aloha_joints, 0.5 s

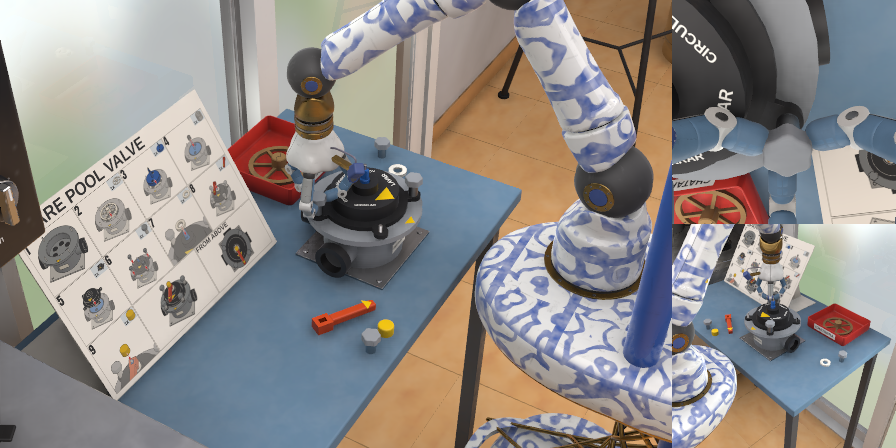R joints 6 28 29 102 -18 55 -15, 496 120 116, -1 -2 -100, 71 71 -3, 22, tips 0 -18 129, 18 13 134, -15 8 132. Torso joints 491. Base. Camera -189 1262 1195, 38 -66 -64, -87 -49 0
[0.106, 0.496, 0.498, 1.784, -0.307, 0.956, -0.261, 0.16, 0.000, -0.018, 0.129, 0.018, 0.013, 0.134, -0.015, 0.008, 0.132, 0.491, 0.000, 0.000, 0.000]

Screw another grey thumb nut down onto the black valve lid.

[-0.071, 0.459, 0.260, 1.802, -0.149, 0.903, 0.815, 0.05, 0.000, -0.015, 0.130, 0.005, 0.005, 0.124, -0.007, 0.004, 0.126, 0.491, 0.000, 0.000, 0.001]
